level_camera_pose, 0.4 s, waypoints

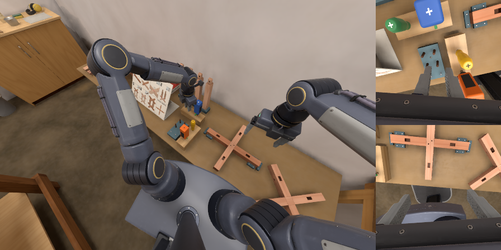R 277 431 202, 0 100 0, 87 0 -49, 100. L 0 601 481, 0 100 1, 51 0 -86, 24. Base. Camera 856, 0 86 51, 100 0 0
R569608300500600500587500451100 L500650370500600501551500414024 B500500500

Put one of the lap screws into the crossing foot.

L477659367500600500530500405024
